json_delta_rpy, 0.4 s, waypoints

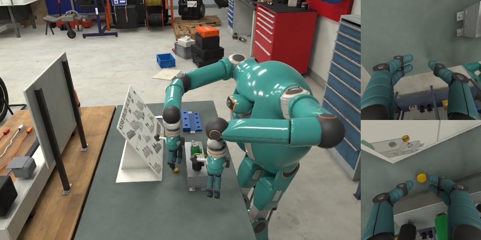R 482 87 50, -1 1 -100, -58 -81 0, 30, tips 0 -25 145, 12 23 146, -12 23 146. L 426 375 134, 0 0 -100, -55 -83 0, 31, tips 0 24 145, 12 -24 147, -12 -24 146. Base. Camera 755 1065 830, -26 -83 -49, -95 32 -4

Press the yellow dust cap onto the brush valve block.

{"right": {"position": {"x": -0.6, "y": 0.3, "z": -29.9}, "rotation": {"roll": 0.0, "pitch": 0.0, "yaw": -0.1}, "thumb": {"thumb_x": 0.0, "thumb_y": -0.1, "thumb_z": 0.0}, "index": {"index_x": 0.0, "index_y": -0.1, "index_z": 0.1}, "middle": {"middle_x": 0.0, "middle_y": 0.4, "middle_z": 0.1}}, "left": {"position": {"x": -0.2, "y": 0.0, "z": -0.2}, "grip": 0.24, "thumb": {"thumb_x": 0.0, "thumb_y": -0.2, "thumb_z": 0.0}, "index": {"index_x": 0.0, "index_y": 0.2, "index_z": 0.0}, "middle": {"middle_x": 0.0, "middle_y": -0.5, "middle_z": 0.0}}}
